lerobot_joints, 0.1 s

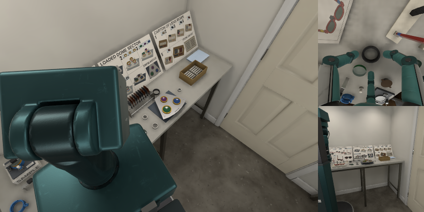R joints -35 8 118 -12 -88 -165, 406 198 50, 0 0 -100, -96 -28 0, 68, tips 0 -43 152, 37 21 153, -37 21 152. Torso joints 714. Base. Camera -91 -41 965, 48 -30 -82, -51 -86 2
{"j1.pos": -34.6, "j2.pos": 7.9, "j3.pos": 118.0, "j4.pos": -11.7, "j5.pos": -87.6, "j6.pos": -165.0, "grip.pos": 46, "thumb_x.pos": 0.0, "thumb_y.pos": -42.6, "thumb_z.pos": 152.2, "index_x.pos": 36.6, "index_y.pos": 21.1, "index_z.pos": 152.5, "middle_x.pos": -36.8, "middle_y.pos": 21.3, "middle_z.pos": 152.3, "t1.pos": 714.4, "forward.pos": 0.0, "left.pos": 0.0, "turn_left.pos": 0.0}

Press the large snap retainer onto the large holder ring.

{"j1.pos": -34.4, "j2.pos": 7.5, "j3.pos": 117.8, "j4.pos": -11.7, "j5.pos": -86.6, "j6.pos": -164.8, "grip.pos": 47, "thumb_x.pos": 0.0, "thumb_y.pos": -42.6, "thumb_z.pos": 152.2, "index_x.pos": 36.7, "index_y.pos": 21.6, "index_z.pos": 152.6, "middle_x.pos": -36.9, "middle_y.pos": 21.7, "middle_z.pos": 152.3, "t1.pos": 714.4, "forward.pos": 0.0, "left.pos": 0.0, "turn_left.pos": 0.0}
